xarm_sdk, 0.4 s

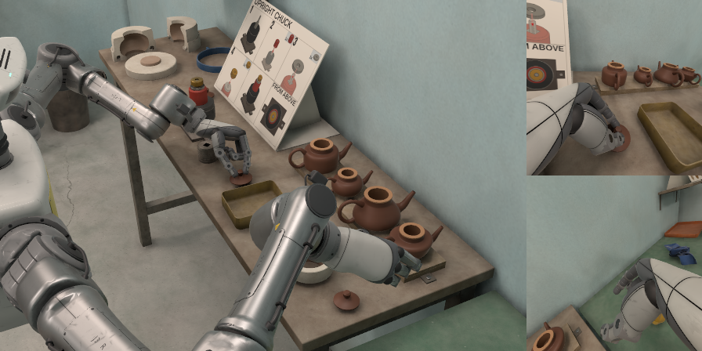R 611 -401 1032, 66 35 -67, 48 -88 1, 37, tips 13 14 134, 16 87 136, 7 47 80, -11 43 71. L 573 167 880, 0 -68 -73, -100 3 -3, 2, tips 16 -37 134, 18 -63 135, 7 -47 76, -11 -44 68. Base. Camera 81 -1075 1766, 34 76 -56, 91 -42 -3
right.set_servo_cartesian([611.5, -401.1, 1032.4, 179.3, -48.0, 29.0])
right.set_gripper_position(306)
right.move_thumb(12.5, 13.5, 133.9)
right.move_index(15.9, 87.4, 135.7)
right.move_middle(7.0, 46.6, 79.7)
right.move_ring(-10.6, 43.3, 71.0)
left.set_servo_cartesian([573.1, 166.8, 880.1, -177.9, -42.9, -93.1])
left.set_gripper_position(14)
left.move_thumb(16.3, -37.1, 134.2)
left.move_index(17.8, -63.0, 135.4)
left.move_middle(6.8, -47.1, 75.9)
left.move_ring(-10.7, -43.9, 67.7)
base.move(0.0, 0.0, 0.0)

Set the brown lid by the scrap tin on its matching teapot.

right.set_servo_cartesian([611.6, -401.0, 1032.3, 179.3, -48.0, 29.0])
right.set_gripper_position(307)
right.move_thumb(12.0, 13.2, 133.9)
right.move_index(15.9, 87.6, 135.7)
right.move_middle(7.0, 46.6, 79.8)
right.move_ring(-10.6, 43.2, 70.5)
left.set_servo_cartesian([594.7, 163.0, 915.6, -178.2, -42.2, -90.4])
left.set_gripper_position(4)
left.move_thumb(17.3, -46.1, 132.3)
left.move_index(18.1, -56.2, 133.6)
left.move_middle(6.9, -47.4, 71.1)
left.move_ring(-10.7, -44.9, 62.7)
